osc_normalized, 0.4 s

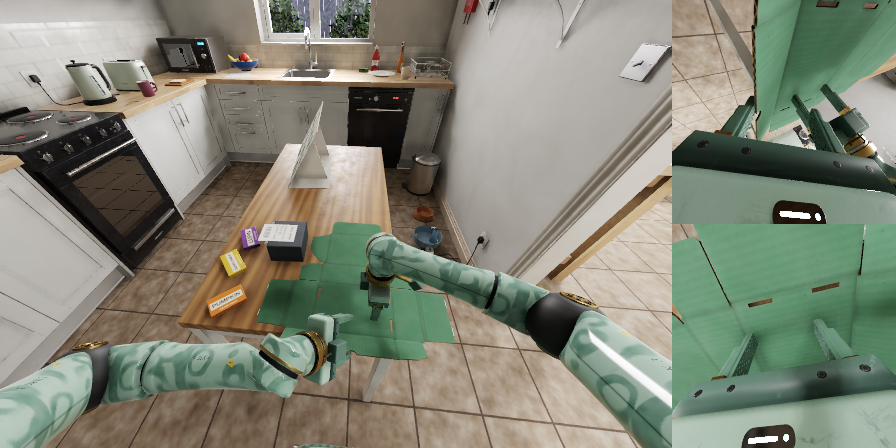R 474 -68 15, 0 -1 -100, -100 0 0, 80. L 357 3 57, 51 -49 -71, 81 0 58, 71. Base. Camera 155 7 596, 73 7 -68, 10 -100 0

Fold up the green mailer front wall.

[0.000, 0.000, 0.000, 0.000, 0.000, 0.000, -0.46, 0.094, -0.053, -0.075, -0.001, 0.398, 0.013, 0.09, 0.000, 0.000, 0.000]
